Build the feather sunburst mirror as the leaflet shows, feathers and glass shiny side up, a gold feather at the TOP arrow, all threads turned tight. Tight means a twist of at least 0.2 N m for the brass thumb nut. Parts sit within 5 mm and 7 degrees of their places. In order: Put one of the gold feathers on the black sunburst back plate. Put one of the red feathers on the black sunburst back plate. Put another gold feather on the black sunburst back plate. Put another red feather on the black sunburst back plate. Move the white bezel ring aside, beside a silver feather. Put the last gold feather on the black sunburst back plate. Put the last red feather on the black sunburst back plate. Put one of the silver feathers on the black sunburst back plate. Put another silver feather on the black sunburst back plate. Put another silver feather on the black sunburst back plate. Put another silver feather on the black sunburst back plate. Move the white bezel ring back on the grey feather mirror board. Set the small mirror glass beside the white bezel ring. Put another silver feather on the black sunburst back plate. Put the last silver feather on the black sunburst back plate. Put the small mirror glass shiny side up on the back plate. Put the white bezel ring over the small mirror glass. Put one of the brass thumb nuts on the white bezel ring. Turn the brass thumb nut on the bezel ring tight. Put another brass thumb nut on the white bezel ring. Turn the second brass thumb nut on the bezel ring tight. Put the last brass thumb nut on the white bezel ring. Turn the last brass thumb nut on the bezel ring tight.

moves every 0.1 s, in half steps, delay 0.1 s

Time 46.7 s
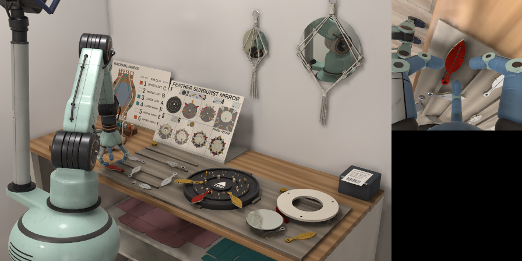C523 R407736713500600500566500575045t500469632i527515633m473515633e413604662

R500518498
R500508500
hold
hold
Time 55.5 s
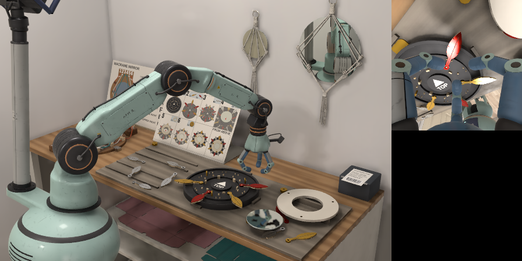C523 R552717660500600500472500404042t500471633i525515633m475515632e479619628

hold
Rt500498502i502501502m498501502
Rt500488509i512506510m488507510
Rt500473514i528516515m472516515
Rt500455512i538522513m462522513
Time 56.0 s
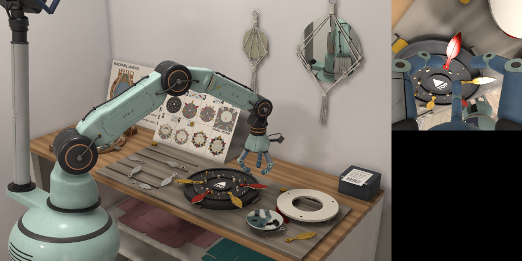C523 R552717660500600500472500404067t500459642i536521642m464521642e479619628

Rt500462506i534520505m466519505
Rt500475500i521513499m478512499
Rt500489498i509505498m491505498
hold
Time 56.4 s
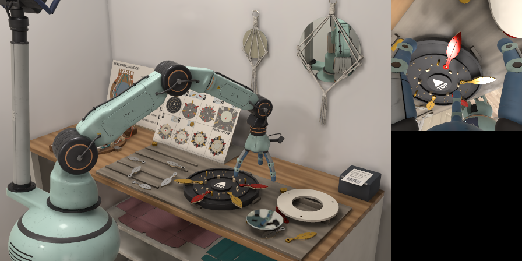C523 R552717660500600500472500404142t500420648i570540647m430540647e479619628

hold
R506502489500504500500t500512500i490494500m510495500
R515502476500506500500t500513500
R521502465500508500500i491495499m509495499
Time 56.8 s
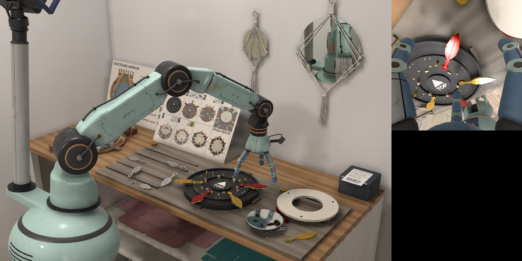C523 R553718658499600500470500405129t500428647i563536648m437536648e480619627

R524502458500510500500t500507499i492496499m508495499
R529502451500512500500t500505499i491495499m509495499
R531502449500512500500t500505500i490494500m510494500
R532504445500512500500t500506500i490494500m510494500
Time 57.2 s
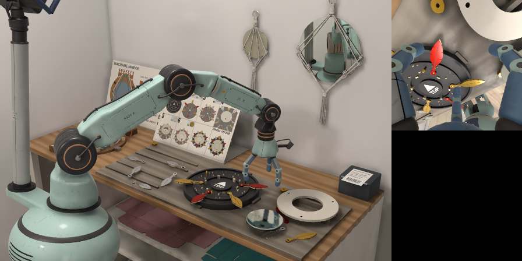C523 R559718648499600500462500408108t500436646i553531646m447531646e484621622

R532504445500512498500t500507500i489494500m511494500
R532504443500514498500t500508500i490494500m510494500
R532504443500514500500t500508500i496497500m504497500
R534504443500514500500t500508500i496498500m504498500
